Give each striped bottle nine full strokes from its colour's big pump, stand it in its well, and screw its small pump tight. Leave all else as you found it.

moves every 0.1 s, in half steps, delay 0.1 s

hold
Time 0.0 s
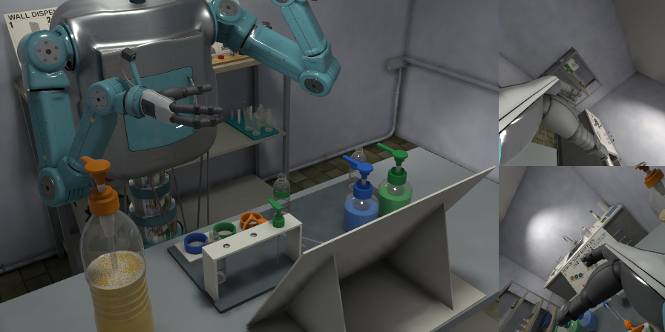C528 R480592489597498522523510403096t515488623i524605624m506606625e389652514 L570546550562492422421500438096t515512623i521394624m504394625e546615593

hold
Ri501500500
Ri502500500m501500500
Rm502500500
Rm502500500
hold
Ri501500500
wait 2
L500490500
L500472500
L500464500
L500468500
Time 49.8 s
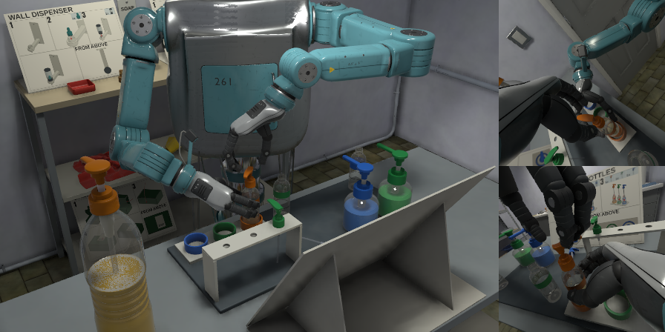C528 R496653493569557544551505414031t515522624i524568625m507568625e420647554 L497630495500600500594500535040t515481624i524425625m507425625e586583531

L500540500e501518502
L500532500t500498500i500502500m500502500e501518502
L500524500t500496500i500504500m500505500e500512500
L500514500t500496500i500504500
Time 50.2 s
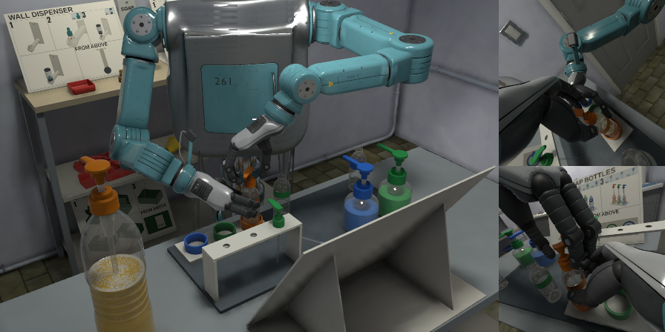C528 R496653493569557544551505414031t515522624i524568625m507568625e420647554 L497638495500600500594500535039t515480624i524426625m506426625e586587531

L500506500t500496500i500504500m500505500
L500502500t500497500i500504500m500505500
L500502500t500497500i500504500m500505500
Lt500497500i500504500m500505500
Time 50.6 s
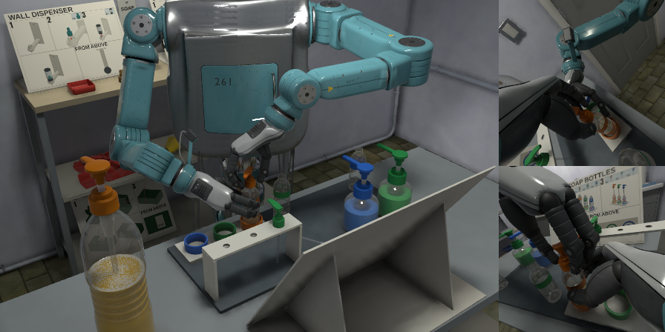C528 R496653493569557544551505414031t515522624i524568625m507568625e420647554 L497639495500600500594500535029t515476624i524431625m506433625e586587531

Rt504525493i498486496 Lt500497500i500504500m500505500
Lt500497500i500504500m500505500
Lt500496500i500504500m500505500
Li500504500m500499500
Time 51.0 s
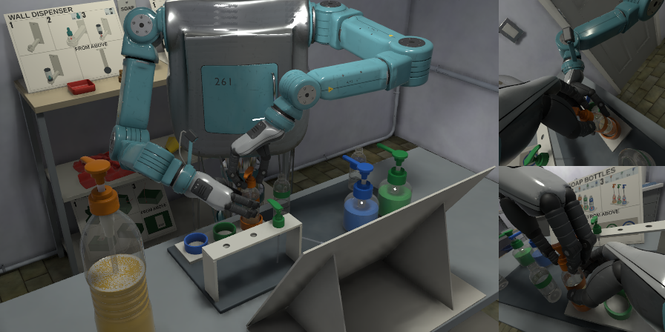C528 R496653493569557544551505414031t516522624i524568625m507568625e420647554 L497640495500600500594500535021t515473624i524436625m507438625e586587531

Lt500501500i500504500m500499500
Li500505500
Lt500496499i500501499m500503499
Lt501486497i499505498m499508497
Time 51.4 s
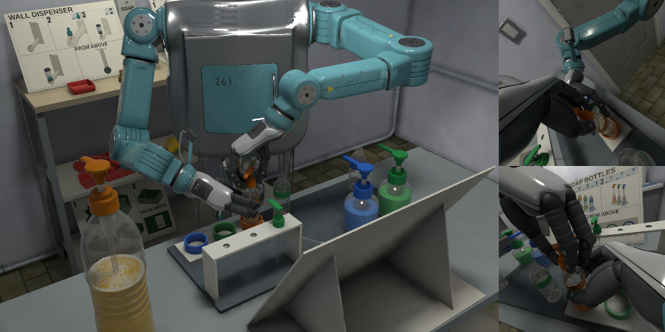C528 R496653493569557544551505414031t516522624i524568625m507568625e420647555 L497640495500600500594500535020t515473624i524440626m507437626e586587531

Lt501483496i499506498m499508497
Rt502527492i498485496m499489496 L500500500500504500500t501483495i499508497m499509496
Rt503529491i498484495 L500500500500532500500t501481494i498510497m500510496
Rm499488496 L502500499500564500500t501481494m500511496
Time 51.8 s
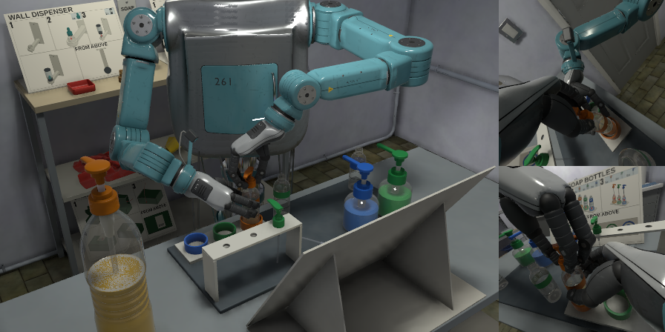C528 R496653493569557544551505414031t516522624i524568625m506568625e420647554 L497640495500600500595500531015t516469624i524440625m506439625e585588531

Rt503529491 L500500500500582500500t501479493i498511496m500511495
L499502498500588500500t502476491i498512495m500513494
L499502498500590500500t502473490i498513495m500514494
L500500500500590500500t502472489i497513495
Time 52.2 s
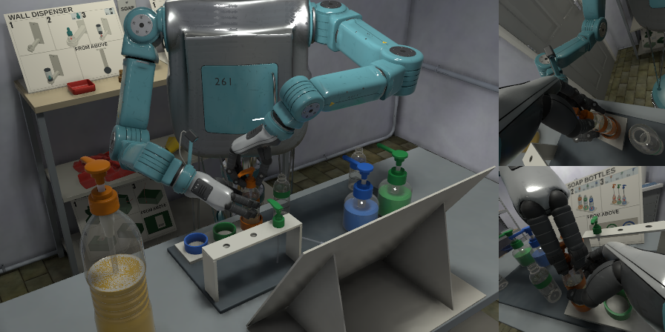C528 R496653493569557544551505414031t516522624i524568625m506568625e420647554 L497640494500600500596500472014t516469624i524441625m506439625e574593527

L500500500499590498500e409490478
L500502500499588498500m498514493
L499502498499588498500
Rt502525493i499487496m500490497 L498502501499588498500e395478495
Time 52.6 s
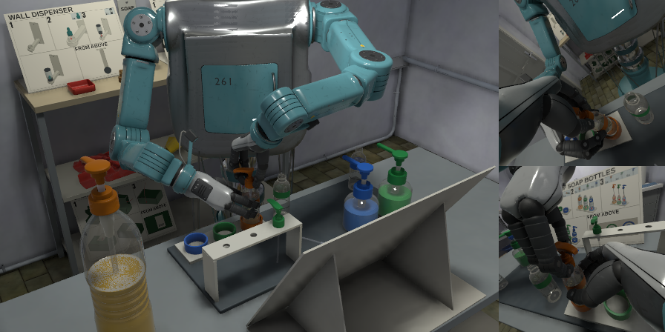C528 R496653493569557544551505414031t516522624i524568625m506568625e420647555 L497640495499600501558501419014t516469624i524441625m506439625e554591523

Rt501511498i500494499m500496499 L498500501499558498500
Rt501500500i500501500m500501500 L499498498
Rt500499500i499502500 L502498499496500497500
Rt500499500i499502500m500502500 L502498499497494499500
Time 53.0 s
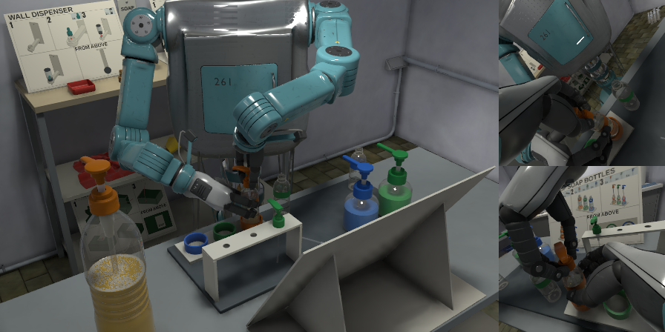C528 R496653493569557544551505414034t516520624i524569625m506569625e420647554 L497640495500600501528501404013t516469624i524441625m505439625e545589523

Rt500499500i500503500m500502500 L500498500499464498500
Rt500497500i500505500m500505500 L499498498499428498500e583506502
Rt500497500i500505500m500506500 L502498499500408500500
Rt500498500m500504500 L503500501501402502500
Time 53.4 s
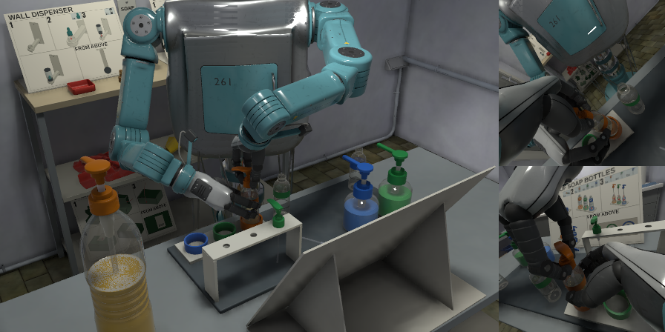C528 R496653493569557544551505414040t516518624i524573625m506573625e420647554 L497639494501600500560499420013t516469624i524441625m505439625e560590523

Rt499500500 L500500500501402502500e608500525
Rt500501500 L502500499498402501500
L502500499498404501500
L500500500499406503500
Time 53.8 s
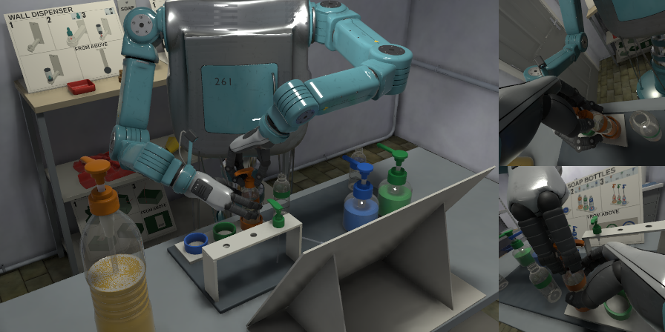C528 R496653493569557544551505414043t515517624i524575625m506575625e420647554 L498640494501600500598499480013t516469624i524441625m505439625e580588528

L500498500499412503500
L499498503501418502500t501473489
L499500503501420502500e515498508
L500500500501416502500e501528502
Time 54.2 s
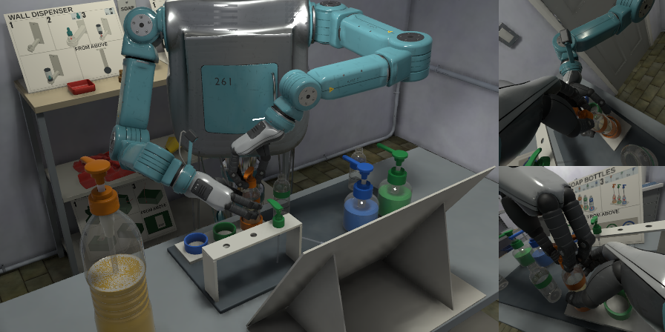C528 R496653493569557544551505414043t515518624i524575625m506575625e420646555 L497639495501600500590499543013t516469624i524441625m505439625e586584531

L499500498501408502500
L499498498500404500500
L499498498497402499500
L500500500497402499500
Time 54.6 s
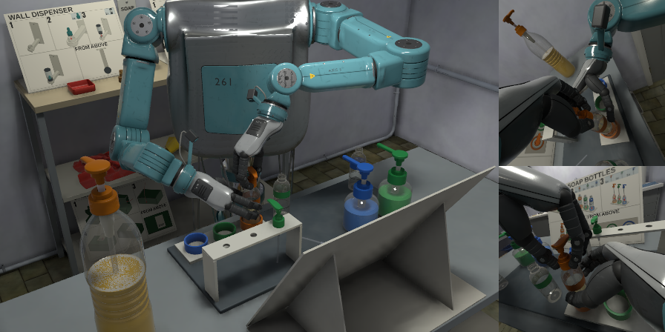C528 R496653493569557544551505414043t515518624i524575625m506575625e420647554 L497639495500600501544500590013t515469624i524441625m505439625e580589528

Rt500504500i500497500m500497500 L500500500500412500500e428498475
Rt500505500i500495500m500495500 L500500500500448500500
Rt500505500 L500502500
Rt499500500i500495500m500495500 L500504500501500497500
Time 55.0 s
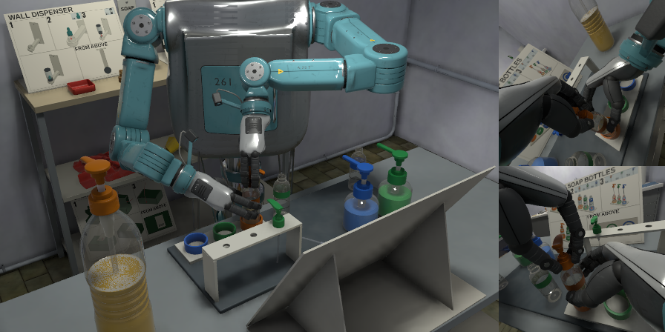C528 R496653493569557544551505414036t515521624i524572625m506572625e420647554 L497639494499600499495501600013t515469624i524441625m505439625e570589525

Rt500499500i500495500m500495500 L500502500501514497500
Rt501507499i500497500m500498500 L500502500502548499500
Rt502520495i499494498m500494497 L503502501500580500500t500473489e564490522
Rt503530491i498489496m500490495 L503502501500594500500
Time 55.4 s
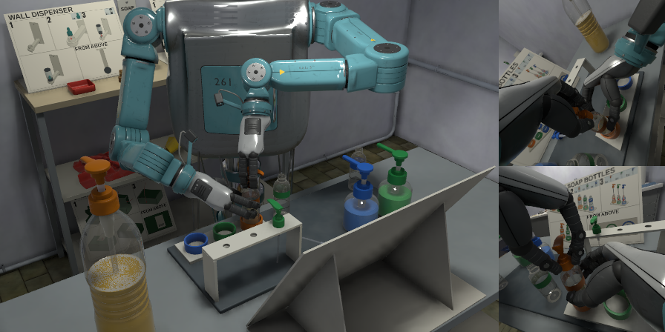C528 R496653493569557544551505414034t515521625i524570626m506570626e420647554 L497640494500600500519500598013t515469624i524441625m505439625e577588527

Rt503530490i498486496m500487495 L500502500500598500500
Rt504529491i499485496m500486495 L500502500501594502500
Ri499484496 L500500500501588502500e522478509
Rt504527492i499485496m500487496 L502500499501584502500
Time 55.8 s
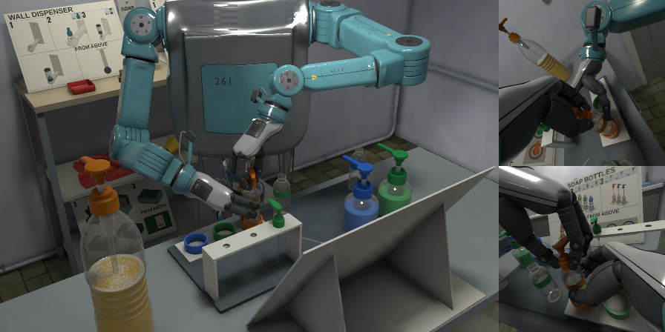C528 R496653493569557544551505414031t514524624i524570625m506569625e420647555 L497640495500600500578500563013t514469624i524441625m505439625e586585531

Rt504522494i498489497m500490497 L501500497501580502500
Rt504525493i498487497m499489497 L499502498501582502500
Rt504528491i498485496m499487495 L499502498500588500500
Rt504529491 L499502498500594500500
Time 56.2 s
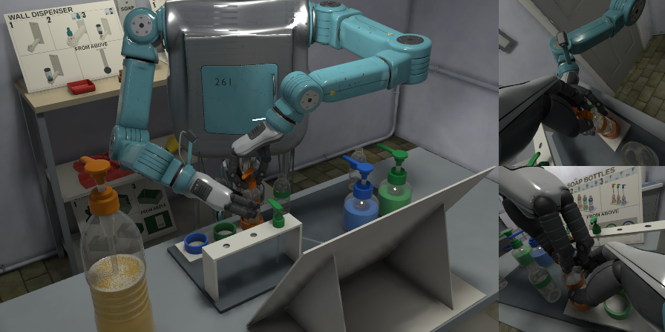C528 R496653493569557544551505414031t515524624i524570625m506569625e420647554 L498640494500600500600500507013t514469624i524441625m505439625e582588529

Ri498484496 L498502501500596500500
L498502501502598499500e410504475
L498502501502598499500
L498502501502598499500e388484481
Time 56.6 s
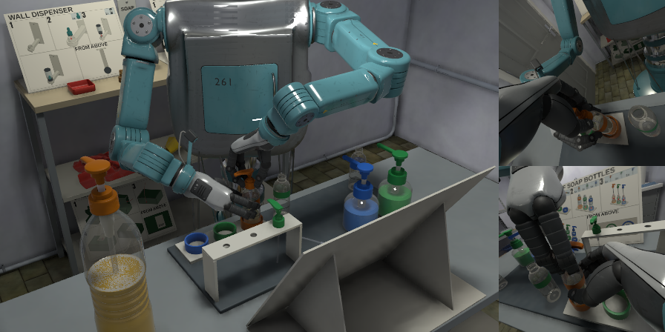C528 R496653493569557544551505414031t514524624i523570625m506569625e420647554 L498640494500600500580500440013t514469624i524441625m505439625e564591524

L496502502500598500500
L496500502499584498500
L496500502501546497500
hold
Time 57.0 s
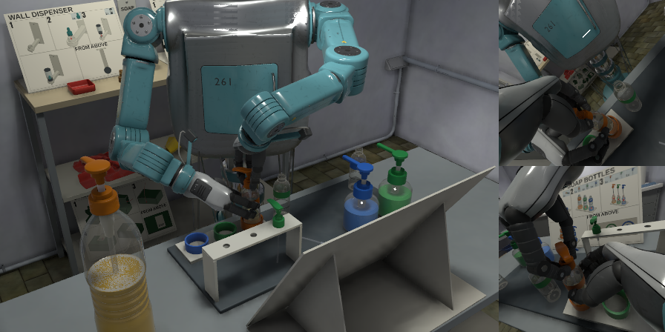C528 R496653493569557544551505414030t514523624i523569625m506568624e419647554 L497640494500600500529500404013t514469624i524441625m505439625e545588523

L501502502500504500500
hold
hold
Rt503518496i499491498m500493498 L498500501499498498500
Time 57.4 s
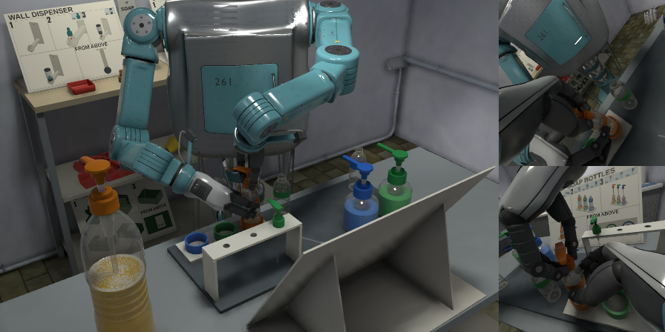C528 R496653493569557544551505414030t514523624i523569625m506568624e419647554 L498640494499600501527501404013t514469624i524441625m505439625e545588523

Rt501503500i500498500m500499500 L498500501499496498500
Rt500499500i500501500m500501500 L498498501500494500500
Rt500499500i500502500m500502500 L500498500500488500500t502473489m501515493
Rt500499500i500503500m500502500 L500498500500458500500e548500499
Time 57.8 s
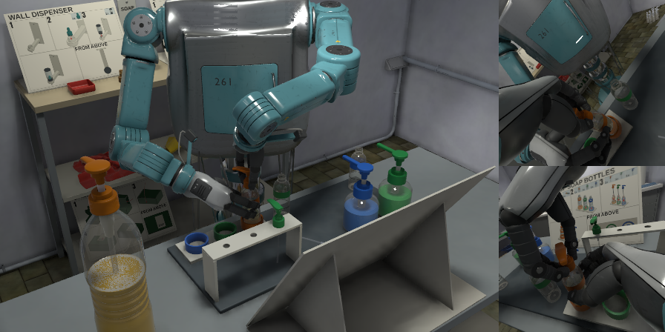C528 R496653493570557544551505414034t513521625i524570626m506570625e420647554 L497640495500600500530500405013t514468624i524441625m505439625e546588523

Rt500499500i500503500m500503500 L500498500500424500500
Rt501495500i500505500m500506500 L503500501500406500500
Rt501497500i500503500m500506500 L502500499501402502500e611504517
Rm500503501 L500498500501402502500t505473489
